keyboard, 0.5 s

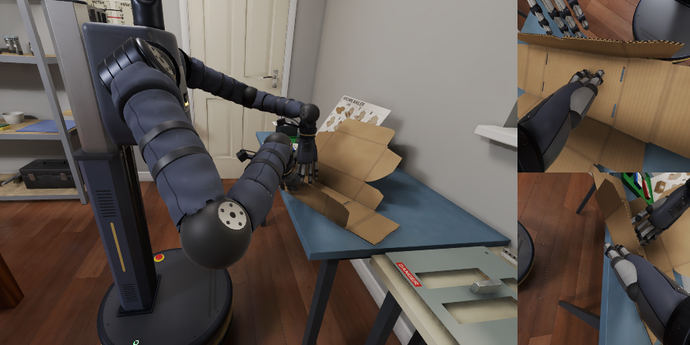R 91 407 611, 8 98 -19, 30 16 94, 29, tips 56 104 74, 27 143 97, 4 153 102, -17 144 99, -43 130 75. L 189 398 879, 7 85 53, 3 -53 85, 31, tips 55 -104 74, 27 -142 99, 21 -157 92, -18 -145 97, -40 -123 85. Base. Camera 1182, 3 44 90, 100 -6 0

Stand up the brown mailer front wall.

R> ring 0 -1 2 little 2 -6 8 L> x1 index 0 -1 -1 middle -7 3 6
